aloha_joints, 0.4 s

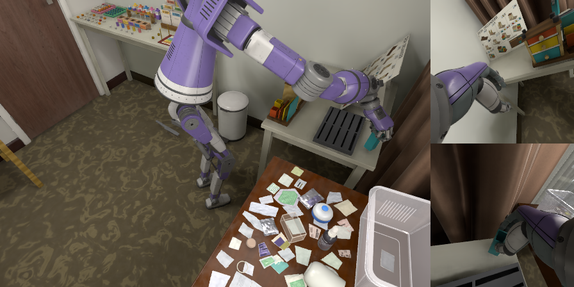R joints 68 53 -68 63 31 -67 117, 552 -510 855, 26 2 -97, 5 -100 0, 27, tips 15 26 124, 23 68 125, 6 69 125, -10 40 62. L joints 41 64 -59 123 20 -38 43, 407 166 874, 16 -8 -98, -85 49 -18, 39, tips 15 -20 124, 24 -74 125, 7 -74 125, -10 -41 66. Torso joints 494. Base. Camera -301 -937 1590, 23 64 -74, 93 -37 -3
[0.714, 1.114, -1.035, 2.142, 0.351, -0.671, 0.752, 0.41, 0.015, -0.020, 0.124, 0.024, -0.074, 0.125, 0.007, -0.074, 0.125, -0.010, -0.041, 0.066, 1.190, 0.917, -1.186, 1.106, 0.548, -1.170, 2.039, 0.29, 0.015, 0.026, 0.124, 0.023, 0.068, 0.125, 0.006, 0.069, 0.125, -0.010, 0.040, 0.062, 0.494, 0.000, 0.000, 0.000]

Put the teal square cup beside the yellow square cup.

[0.713, 1.114, -1.035, 2.142, 0.350, -0.671, 0.752, 0.41, 0.015, -0.020, 0.124, 0.024, -0.074, 0.125, 0.007, -0.074, 0.125, -0.010, -0.041, 0.066, 1.193, 0.925, -1.182, 1.124, 0.552, -1.183, 2.037, 0.13, 0.016, 0.039, 0.121, 0.022, 0.060, 0.124, 0.006, 0.062, 0.123, -0.010, 0.041, 0.058, 0.494, 0.000, 0.000, 0.000]
